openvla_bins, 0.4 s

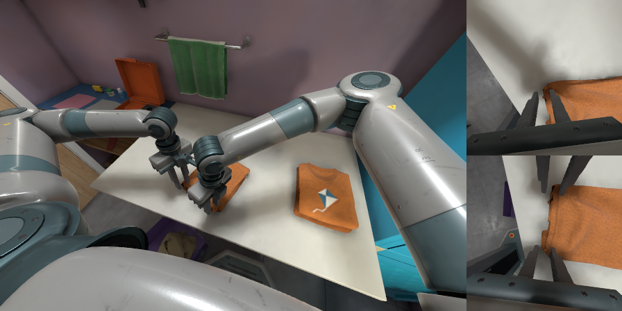R -75 176 537, -9 68 73, 62 -53 58, 30. L -195 103 597, 0 74 67, 62 -53 58, 30. Base. Head 18 50. Camera 568, 0 -64 -77

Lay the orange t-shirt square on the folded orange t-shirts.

124 128 121 122 124 132 60 124 129 121 122 124 132 60 128 128 128 128 128
